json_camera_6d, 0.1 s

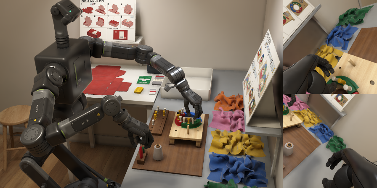R -4 208 1403, 5 89 46, 100 -2 -7, 30, tips 15 24 124, 23 69 126, 6 69 125, -10 40 66, -21 39 59. L 260 109 1750, 8 88 46, -75 -25 61, 22, tips 15 -29 124, 24 -66 125, 6 -66 125, -10 -41 62, -22 -40 56. Base. Camera 1039, -5 -89 -46
{"right": {"position": [-0.004, 0.208, 1.403], "rotation": [0.052, -0.460, 0.886, 0.998, -0.019, -0.068], "gripper": 0.030, "thumb": [0.015, 0.024, 0.124], "index": [0.023, 0.069, 0.126], "middle": [0.006, 0.069, 0.125], "ring": [-0.010, 0.040, 0.066], "little": [-0.021, 0.039, 0.059]}, "left": {"position": [0.260, 0.109, 1.750], "rotation": [-0.656, 0.399, -0.641, -0.750, -0.249, 0.613], "gripper": 0.022, "thumb": [0.015, -0.029, 0.124], "index": [0.024, -0.066, 0.125], "middle": [0.006, -0.066, 0.125], "ring": [-0.010, -0.041, 0.062], "little": [-0.022, -0.040, 0.056]}, "base": [0.000, 0.000, 0.000]}

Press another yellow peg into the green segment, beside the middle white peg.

{"right": {"position": [-0.003, 0.208, 1.403], "rotation": [0.052, -0.460, 0.886, 0.998, -0.019, -0.068], "gripper": 0.029, "thumb": [0.015, 0.024, 0.124], "index": [0.023, 0.069, 0.126], "middle": [0.006, 0.069, 0.125], "ring": [-0.010, 0.040, 0.066], "little": [-0.022, 0.039, 0.059]}, "left": {"position": [0.244, 0.083, 1.756], "rotation": [-0.624, 0.407, -0.667, -0.777, -0.232, 0.585], "gripper": 0.021, "thumb": [0.015, -0.029, 0.124], "index": [0.024, -0.065, 0.125], "middle": [0.006, -0.065, 0.125], "ring": [-0.010, -0.041, 0.064], "little": [-0.022, -0.040, 0.058]}, "base": [0.000, 0.000, 0.000]}
